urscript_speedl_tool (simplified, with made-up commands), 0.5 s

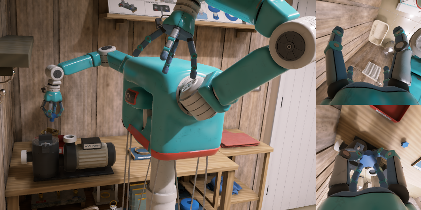R -493 440 1467, -7 100 2, 100 7 7, 29, tips 0 -21 121, 22 0 121, 0 21 121, -21 0 121. L 22 76 742, -31 91 -29, 7 32 94, 126, tips 0 73 123, 73 0 123, 0 -73 123, -73 0 123. Base. Camera 709, 2 23 97, 100 -6 0

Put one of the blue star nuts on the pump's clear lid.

right: speedl(in_tool([-0.049, -0.047, 0.024, -0.13, -0.05, -0.43]), a=5)
right: rq_move(227)
right: set_thumb([0.000, 0.000, 0.000])
right: set_index([0.000, 0.000, 0.000])
right: set_middle([0.002, 0.000, 0.000])
right: set_ring([-0.001, 0.001, 0.002])
left: speedl(in_tool([0.001, -0.001, 0.001, 0.00, 0.00, 0.00]), a=5)
left: rq_move(0)
left: set_thumb([0.000, 0.000, 0.000])
left: set_index([0.000, 0.000, 0.000])
left: set_middle([0.000, 0.000, 0.000])
left: set_ring([0.000, 0.000, 0.000])
set_base([0.000, 0.000, 0.000])
